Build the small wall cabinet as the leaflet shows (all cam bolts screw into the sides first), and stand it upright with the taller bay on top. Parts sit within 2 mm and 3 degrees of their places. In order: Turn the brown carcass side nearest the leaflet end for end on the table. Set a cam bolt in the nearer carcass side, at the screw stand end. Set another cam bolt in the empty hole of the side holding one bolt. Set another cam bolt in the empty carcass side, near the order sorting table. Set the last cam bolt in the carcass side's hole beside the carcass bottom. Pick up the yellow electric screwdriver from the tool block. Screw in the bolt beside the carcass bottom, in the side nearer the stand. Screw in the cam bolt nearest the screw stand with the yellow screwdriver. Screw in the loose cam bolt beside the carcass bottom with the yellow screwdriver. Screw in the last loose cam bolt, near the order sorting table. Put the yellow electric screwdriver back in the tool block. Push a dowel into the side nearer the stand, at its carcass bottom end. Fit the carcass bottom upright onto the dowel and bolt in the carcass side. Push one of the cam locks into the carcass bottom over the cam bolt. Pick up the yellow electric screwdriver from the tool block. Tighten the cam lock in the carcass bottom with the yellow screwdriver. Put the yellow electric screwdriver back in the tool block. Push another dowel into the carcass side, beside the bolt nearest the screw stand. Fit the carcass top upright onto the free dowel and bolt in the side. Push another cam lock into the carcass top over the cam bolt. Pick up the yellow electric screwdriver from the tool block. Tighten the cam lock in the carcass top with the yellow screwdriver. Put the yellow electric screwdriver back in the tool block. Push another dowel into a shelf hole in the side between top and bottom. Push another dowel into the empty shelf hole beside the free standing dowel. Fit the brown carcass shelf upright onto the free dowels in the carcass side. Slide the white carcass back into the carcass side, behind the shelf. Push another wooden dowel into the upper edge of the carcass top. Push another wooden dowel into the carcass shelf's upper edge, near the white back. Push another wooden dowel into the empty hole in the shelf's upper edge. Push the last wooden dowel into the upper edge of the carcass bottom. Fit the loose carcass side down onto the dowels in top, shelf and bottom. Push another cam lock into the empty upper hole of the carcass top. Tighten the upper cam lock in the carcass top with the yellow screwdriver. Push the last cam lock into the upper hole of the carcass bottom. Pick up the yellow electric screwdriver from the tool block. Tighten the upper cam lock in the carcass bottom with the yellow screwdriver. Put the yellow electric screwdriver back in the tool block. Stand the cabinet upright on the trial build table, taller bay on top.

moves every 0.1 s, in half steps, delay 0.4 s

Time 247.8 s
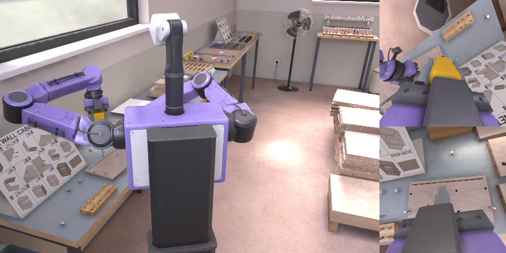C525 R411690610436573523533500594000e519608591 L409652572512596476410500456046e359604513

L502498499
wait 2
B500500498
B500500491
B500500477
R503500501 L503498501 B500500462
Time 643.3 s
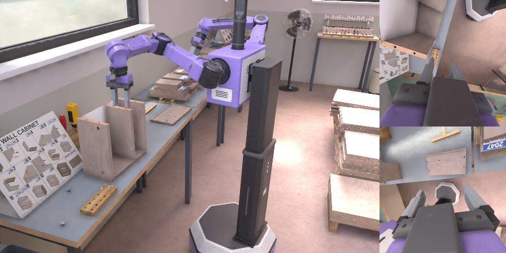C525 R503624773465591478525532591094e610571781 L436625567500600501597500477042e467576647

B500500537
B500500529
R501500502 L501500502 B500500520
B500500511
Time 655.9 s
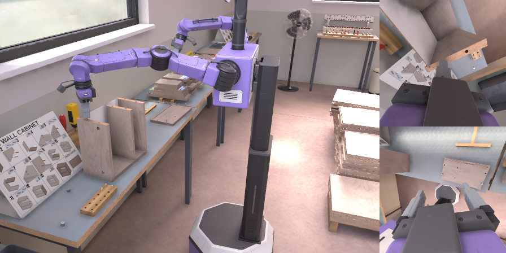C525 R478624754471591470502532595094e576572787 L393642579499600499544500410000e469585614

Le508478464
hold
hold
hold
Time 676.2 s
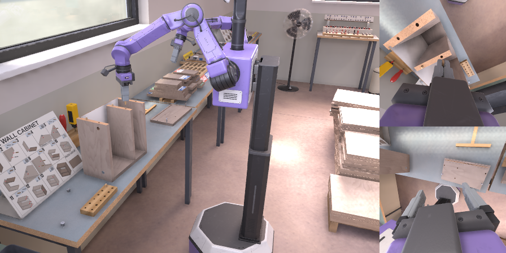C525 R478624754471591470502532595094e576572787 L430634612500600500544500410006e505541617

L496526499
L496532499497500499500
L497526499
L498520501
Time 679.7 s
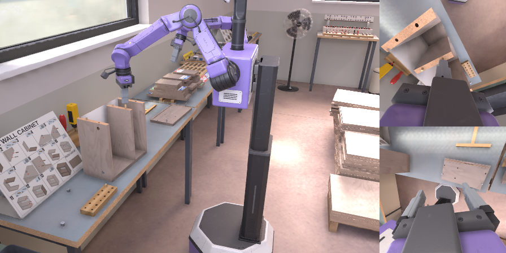C525 R478624753471591470502532595094e576572787 L429637612500600500544500410000e503542617

L499526498
L499526498
L499522498
hold
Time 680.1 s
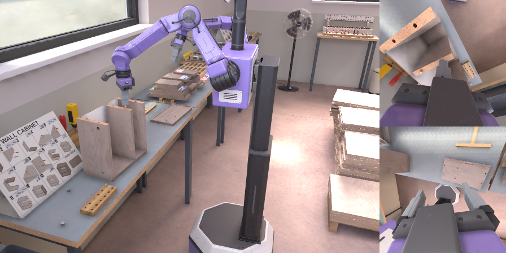C525 R478624753471591470502532595094e576572787 L429640612499600500544501410000e501543617

hold
hold
L497490499
L496462501500500500500
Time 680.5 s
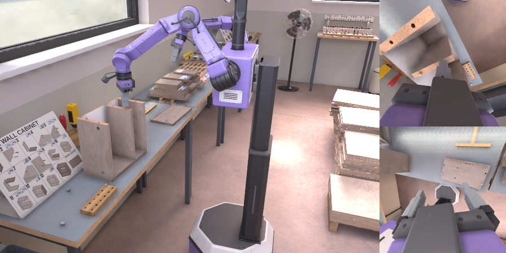C525 R478624754471591470502532595094e576572787 L429642612499600500544501410000e501543617

L487430506e523486501
L479412513e520488502
L476420516e508496504
L476438516
L482466510
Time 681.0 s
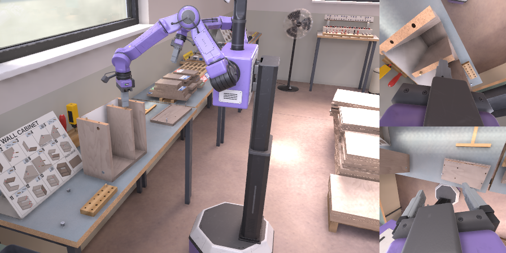C525 R477625753471591470502532595094e576572787 L428639612499600500544500410000e503542617

hold
hold
hold
hold
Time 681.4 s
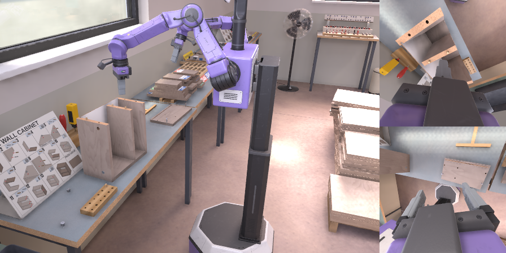C525 R478624754471591470502532595094e576572787 L425626615498600500544501410000e504542617

L500500500 B500500501
B500500508
B500500521
B500500537
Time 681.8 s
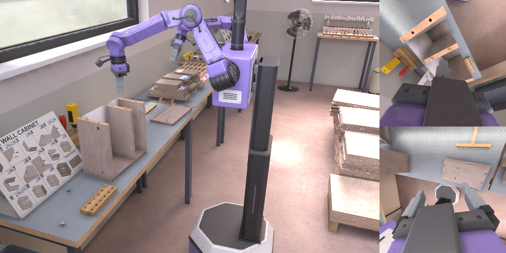C525 R477624753471591470502532595094e576572787 L424625615499600500544501410000e504542617

R498498494 L500500494 B500500551
B500500562
R498500494 B500500570
L501500497 B500500575
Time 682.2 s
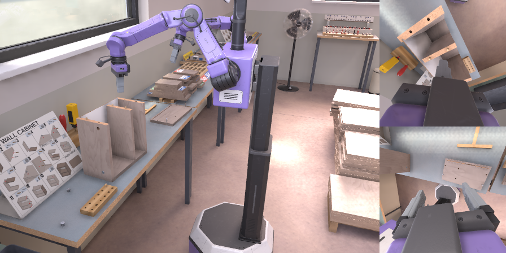C525 R474625750472591469499532595094e569572787 L425625610499600500547500412000e506542614

L501500497 B500500577
B500500575
L502500499 B500500569
B500500560
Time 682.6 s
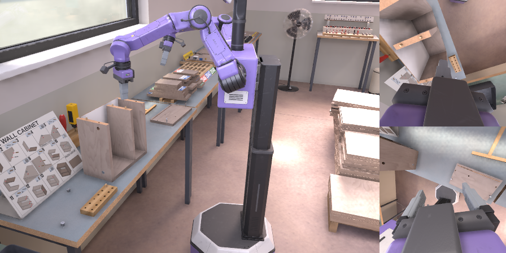C525 R461624733477591465484532593094e551571785 L434625588499600500560501420000e512542605

B500500549
B500500536
R499500504 L499498504 B500500521
L497500505 B503500507
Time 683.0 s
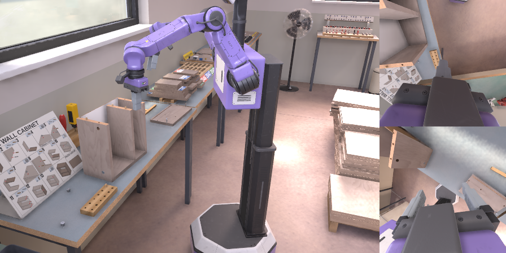C525 R447625708485591461465532588094e524571777 L453625559499600500576501435000e525542593

R500500506 B514500499
R499500504 L497500503500500500500 B531500498
B546500499
B554500499
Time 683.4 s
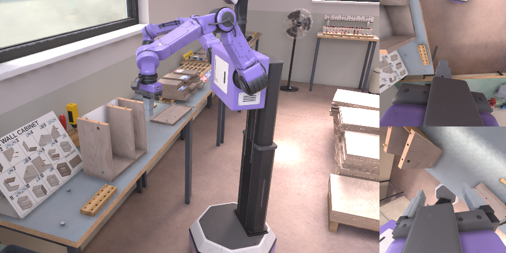C525 R442624693489591460455532584094e511571771 L464625547499600500582501443000e533542588

B555500499
B549500499
B537500499
B520500499
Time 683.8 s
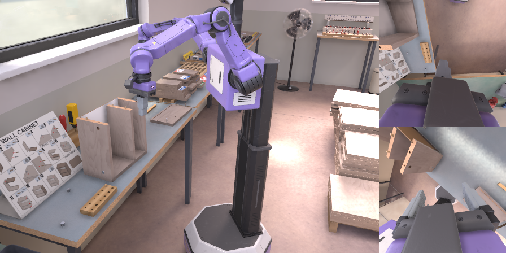C525 R430624691489591459455532583094e496572768 L452624545498600499582501443000e517542584

hold
hold
hold
hold
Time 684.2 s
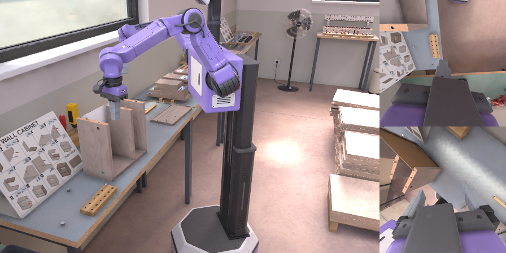C525 R411625687490591460456532584094e482572764 L432626540499600500582500443000e502542581

hold
hold
hold
hold
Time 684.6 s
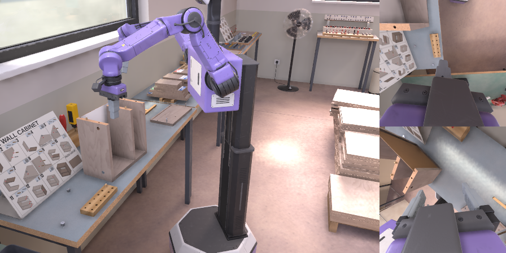C525 R412624687489591460455532584094e481572764 L433624540498600500582501443000e501542581

hold
L500500500
hold
L498500501500500500519
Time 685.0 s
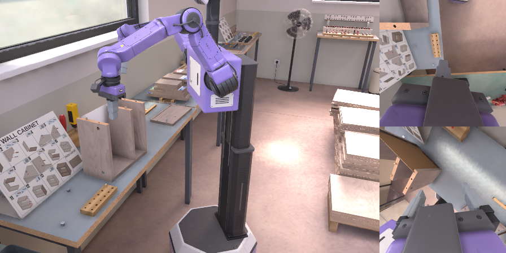C525 R411625687489591460456532584094e480572764 L432625540499600500582501443000e501542580

L486506509504488505500
L465514522511470513500
L437524534521448521500
L419528542529432526500
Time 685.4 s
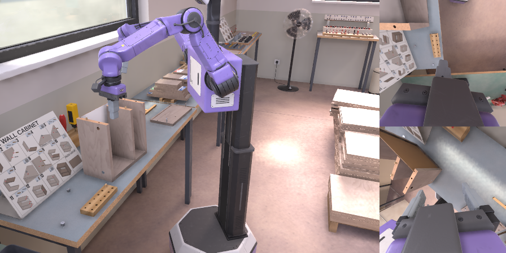C525 R411624687489591460456532584094e480572764 L432625540499600500582501443000e501542581

L409528545534422527500e474518491
L409524543538418526500e475518493
L411520538539418523500e475520493
L417516535543418522500e477520488
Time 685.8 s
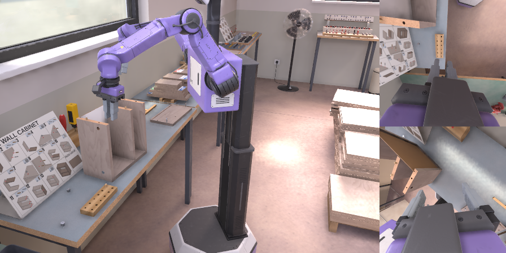C525 R411624687489591460456532584094e480572764 L427627543492600504589509456019e499543580

L419514530544418520500e477520488
L421512523547418517500e480518490
L426512517548418514500
L430510512550418512500
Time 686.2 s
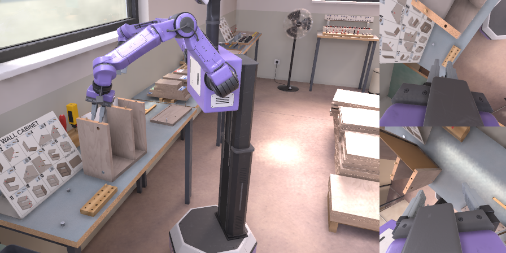C525 R411624687489591460456532584094e480572764 L411631550472595516596527505019e495546578

L437510507551420509500
L442510502553422508500
L446510496555422508500e482520489
L449512491554422506500
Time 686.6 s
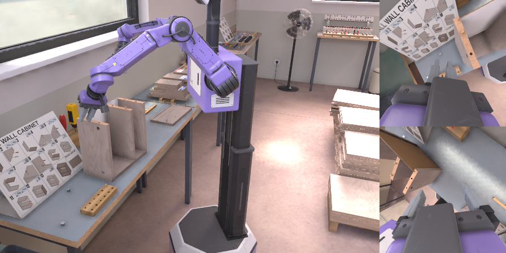C525 R411624687489591460456532584094e480572764 L397634555453585522577528557019e491550576

L454514487556422503500
L457516484556424503500
L462518480556424503500
L468520479558426503500
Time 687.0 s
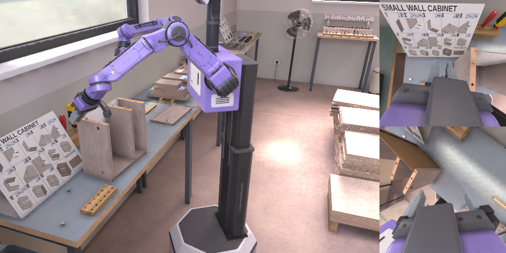C525 R411624687489591460456532584094e480572764 L387636555438576521540507592019e488553574

L475524474558426503500e486520490
L479526473558426503500
L483530472557426501500
L487532471559426500500
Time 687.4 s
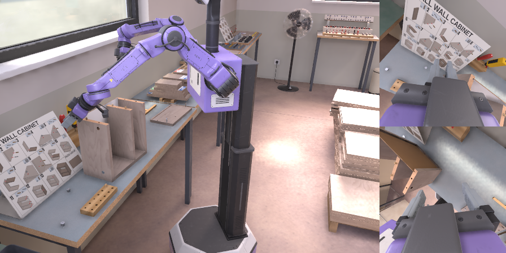C525 R411624687489591460456532584094e480572764 L379638553428568514494474596019e485557572

L492536469559426500500
L499538469559426500500
L504542467557426501500
L507544470557426501500
